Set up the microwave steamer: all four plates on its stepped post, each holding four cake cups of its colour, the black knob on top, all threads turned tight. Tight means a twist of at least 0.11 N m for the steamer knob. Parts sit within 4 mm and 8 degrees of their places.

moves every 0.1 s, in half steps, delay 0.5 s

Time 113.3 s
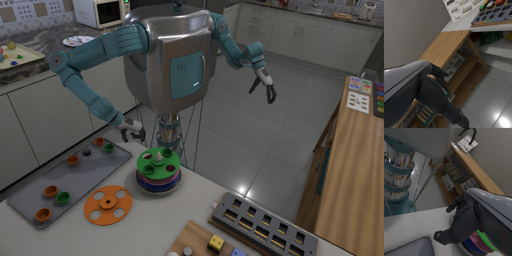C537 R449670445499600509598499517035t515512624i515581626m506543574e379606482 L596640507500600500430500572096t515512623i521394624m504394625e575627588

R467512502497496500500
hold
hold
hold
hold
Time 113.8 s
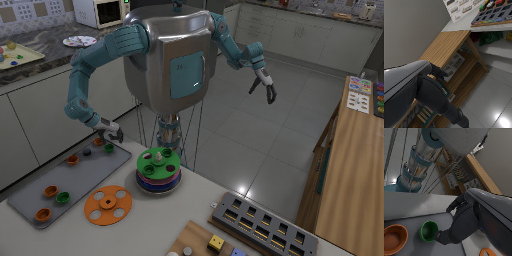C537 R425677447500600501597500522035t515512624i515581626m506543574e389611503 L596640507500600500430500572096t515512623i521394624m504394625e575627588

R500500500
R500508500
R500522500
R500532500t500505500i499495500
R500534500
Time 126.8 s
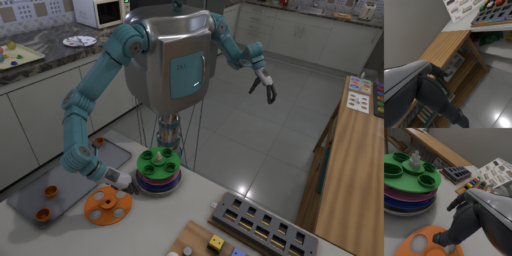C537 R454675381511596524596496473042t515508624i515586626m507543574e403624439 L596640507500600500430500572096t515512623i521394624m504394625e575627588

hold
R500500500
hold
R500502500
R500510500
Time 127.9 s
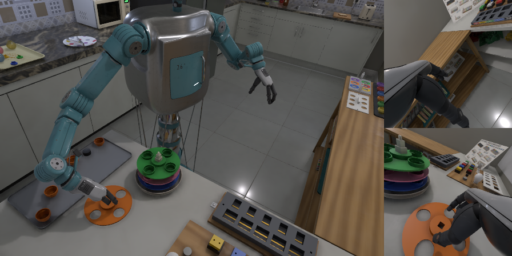C537 R439682377516593533590500456042t515508624i515586626m507543574e402623438 L596640507500600500430500572096t515512623i521394624m504394625e575627588

Rt502520497i502481497m500500497
Rt502533493i503468493
Rt502533492i503469493m500500497
Rt501536490i503467491m500500497
Rt502536490m500500497
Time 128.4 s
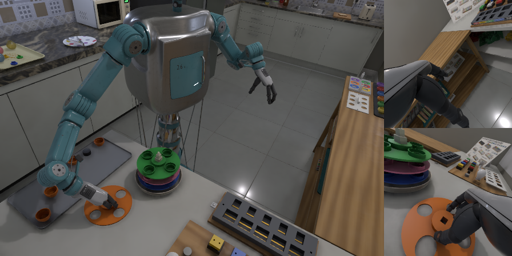C537 R439688378517593534590500456035t515513625i515582626m507543574e405625437 L596640507500600500430500572096t515512623i521394624m504394625e575627588

Rt501535491m500500497
R500498500t501531492i503471493m500500497 L498494499e503492503
R500486500t501527494i503474495m500500497e505488504 L498482499e505476504
R500466500t501524495i503478496m500500497e507474504 L500464500e505460504
R500450500t501521496i503480497m500500497e505464504 L502452501e504452501
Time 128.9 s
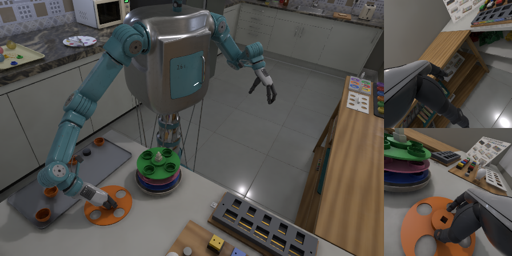C537 R439688377516593533590500456030t516515624i515578625m507543569e405625436 L596640507500600500430500572096t515512623i521394624m504394625e575627588

R500444500t501519497i503482497m500501498e502460504 L500448500e506450499
R500450500t501518497i502482497e502462504 L500450500e506452499
R500460500t501520497i502480497m500502499e506464502 L500460500e500454503
R500476500t502524495i502477495e513468497 L500478500e494460508
Rt502526494i502474494
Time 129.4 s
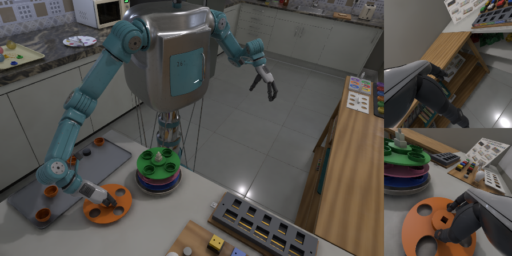C537 R439683377516593533590500456031t515516624i515579625m507543565e406622437 L596634507500600500430500572096t515512623i521394624m504394625e576623588

Rt503527494
Ri503474494
hold
Rt502526495i503475495
R500496500
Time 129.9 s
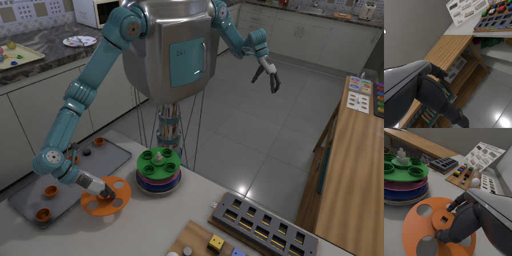C537 R439673377517593533590500456032t514515624i515579625m507545563e407612437 L596624507500600500430500572096t515512623i521394624m504394625e576611589

R502478501
R506456505t503525495i503476495
R520436516500498500500
R537428530t502524495i502477496
R556434546501496498500
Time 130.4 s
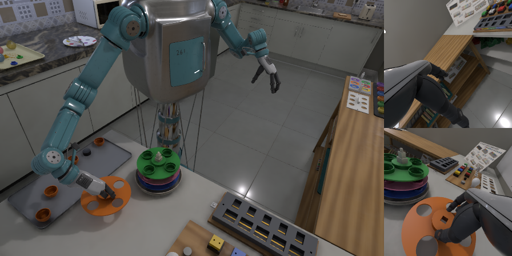C537 R439674377516593533590500456032t515515624i515579625m507545563e408612437 L596625507500600500430500572096t515512623i521394624m504394625e576610589

R567446554501496498500
R573452560501496498500
R574454561501496498500
R574454561501496498500
R574456561501496498500
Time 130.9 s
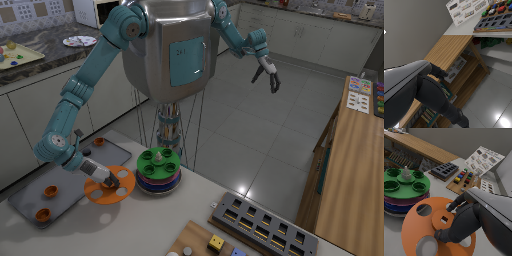C537 R444660382516593533590500456032t515515624i515579625m507545563e403612442 L596625507500600500430500572096t515512623i521394624m504394625e576610589

R574456561501496498500
R573462560501496498500
R568482556501496498500
R560504547501496498500
R538524529e520518514
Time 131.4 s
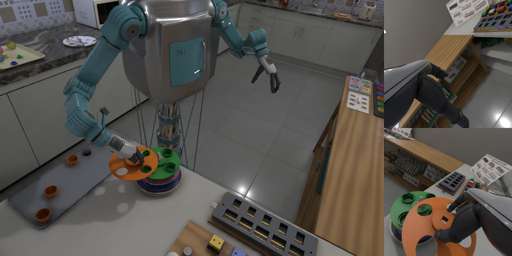C537 R463648397515593534592500460032t515516624i514579625m507545563e402615450 L596625507500600500430500572096t515512623i521394624m504394625e576610589

R517532514500498500500e514514517
R503524505
R500508500
hold
hold
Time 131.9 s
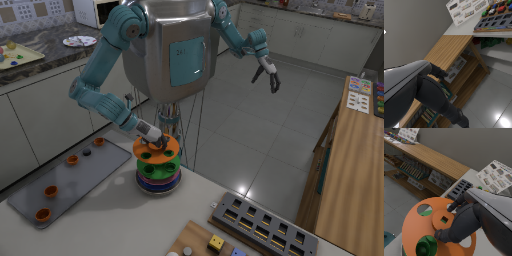C537 R481643411514593535593500463032t515516624i514579625m507545563e405618452 L596625507500600500430500572096t515512623i521394624m504394625e576610589

hold
R498500499501500498500
R497502497503502497500
R497506497504502498500
R500510500
R500510500
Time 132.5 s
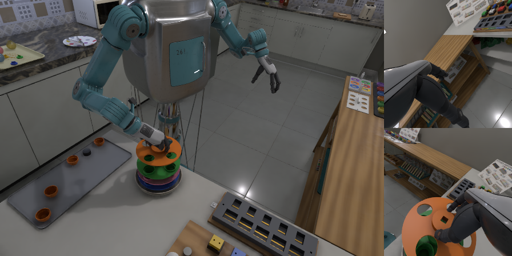C537 R482647412513593535593500463032t515516624i514579625m507545563e407619454 L596625507500600500430500572096t515512623i521394624m504394625e576610589

R500510500
R499512502
R499512502
R500512500
R500512500
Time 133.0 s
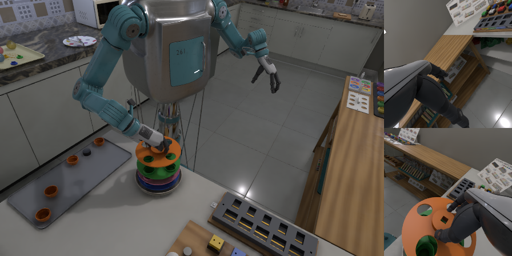C537 R481648412515592537593500463032t515516624i514579625m507545563e407620455 L596625507500600500430500572096t515512623i521394624m504394625e576610589

R502512501
R500512500
R500510500
R500510500
R500512500t501512499i502488499
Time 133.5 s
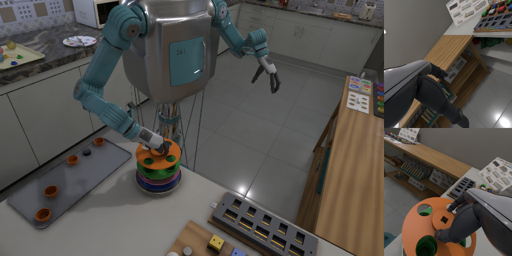C537 R481651412515592537593500463032t515516624i514579625m507545563e407620456 L596625507500600500430500572096t515512623i521394624m504394625e576610589

R500512500t501500500i500499500
R500508500t500499500i500501500
R500504500t500499500i500502500
Rt500499500i500502500
Rt500498500i500502500
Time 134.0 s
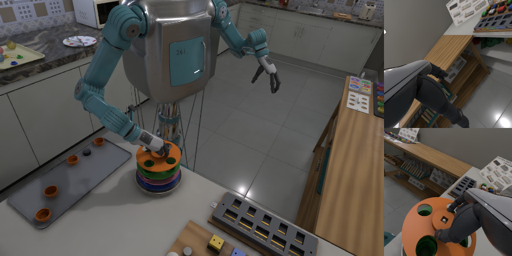C537 R481654412515592537593500463032t515516624i514579625m507545563e408621456 L596625507500600500430500572096t515512623i521394624m504394625e576610589

Rt500492500i500506500m500499504
Rt500494500i500505500m500498507
Ri501503500m500498507
R498496499t500503500i501498500m500499508
R496482492t500505500i501496500
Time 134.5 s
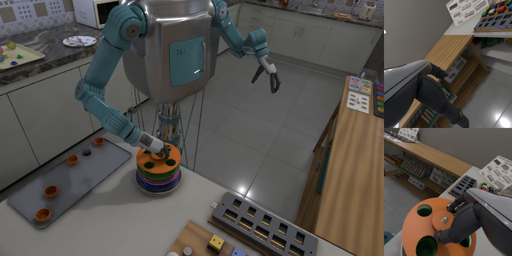C537 R481656412515592537593500463036t515513625i514582626m507545563e408621457 L596625507500600500430500572096t515512623i521394624m504394625e576610589

R491468482497502500500t500504500i500496500
R473468457496506502500t500499500i500499500
R451478437493508502500t500508499i500492499m500500499
R429498445491512505500t500500499i500498500m499500500
R414518466489514507500t500506500i500493500e470490527
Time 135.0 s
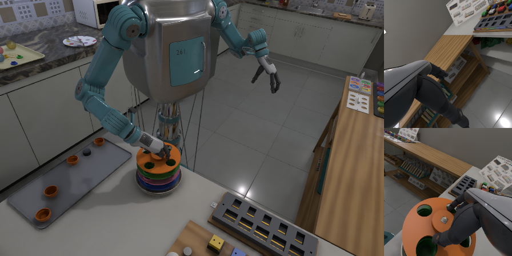C537 R481656412515592537593500463042t515507625i515586626m507543571e408621457 L596625507500600500430500572096t515512623i521394624m504394625e576610589

R403530480488514508500t500498500i500502500e469492544
R397532483488512508500e470490543
R396534482491512508500i500503500
R396534482491512508500
R396534482491512508500
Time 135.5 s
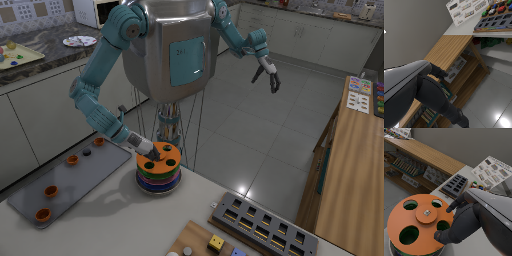C537 R472650401515594531590500457031t515515624i515579625m506543573e404617453 L596625507500600500430500572096t515512623i521394624m504394625e576610589

R397534483491512508500
R397534483488512508500
R396534482488512508500
R396534482491514508500
R396534482491514508500
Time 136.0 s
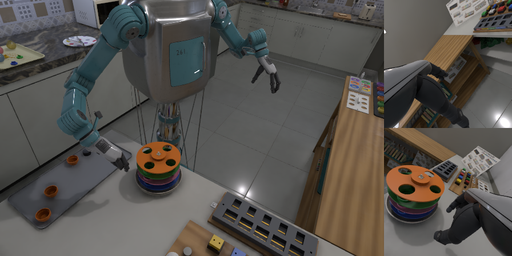C537 R445659395512597521585501447034t515513624i515581625m506543574e396614463 L596625507500600500430500572096t515512623i521394624m504394625e576610589

R397534480490512510500
R399532482490512510500
R401530481491512508500
R409530485492510506500
R428524487492508506500
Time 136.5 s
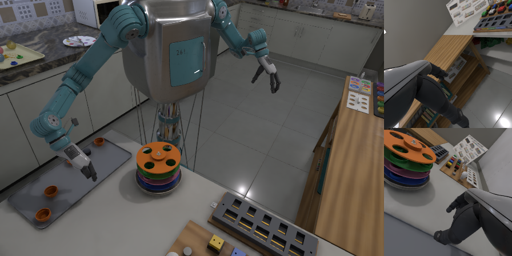C537 R418668391508599511578501438034t515513624i515581625m506543574e393612468 L596625507500600500430500572096t515512623i521394624m504394625e576610589

R451516491493506505500
R475508495
R491502498
hold
hold
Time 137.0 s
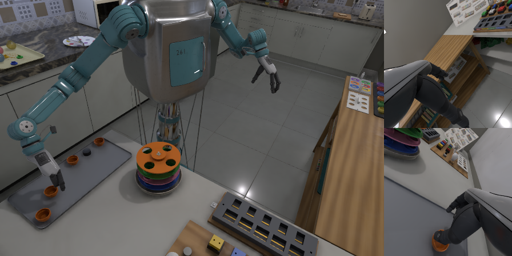C537 R392676386503600503571500430034t515513624i515581625m506543574e392611464 L596625507500600500430500572096t515512623i521394624m504394625e576610589

R500514500
R500528500t500503500i500497500
R500534500t500506500i500495500
R500530500i500495500
R500518500i500495500
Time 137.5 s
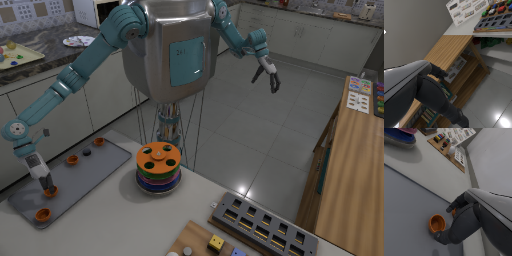C537 R385678385501600500569499428034t515513624i515581625m506543574e392610462 L596625507500600500430500572096t515512623i521394624m504394625e576610589

R500506500502502501500t500504500i500495500
Rt500499500i500499500
Rt500503500i500496500
Rt501508499i501492499m501500497
R500488500t501511498i501489498
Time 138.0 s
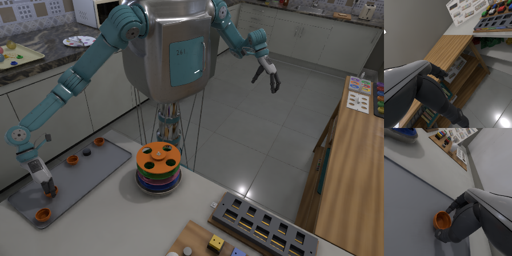C537 R385685385501600500569499428027t515518624i515576625m506543574e394611459 L596625507500600500430500572096t515512623i521394624m504394625e576610589

R500466500m501500497
R502440501t501512498i501488498m500500497
R507416504m500500497
R529414506i501489498m500500497
R564432511m500500497
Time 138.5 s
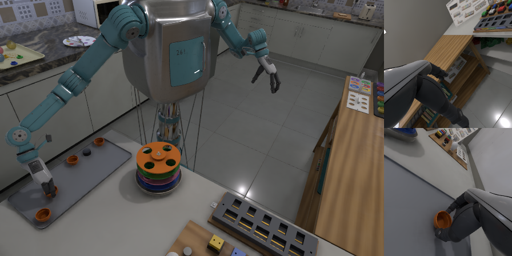C537 R385685385500600500569500427024t515519624i515574626m506543572e394612459 L596625507500600500430500572096t515512623i521394624m504394625e576610589

R590456517
R601470518m500500497
R606474519
R607476518
R607478518t500512498m500501498
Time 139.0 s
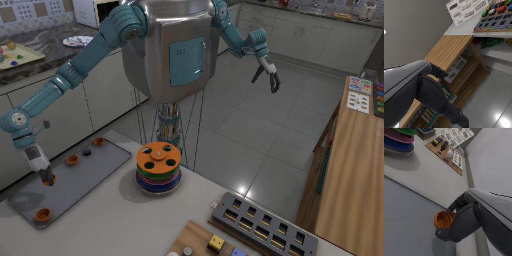C537 R389667385499600500569501427024t515520624i515573625m507543568e389608466 L596625507500600500430500572096t515512623i521394624m504394625e576610589

R607478518e524522509
R606476519e526524503
R607476518e527524496
R606478519e529524490
R604476518e534526484
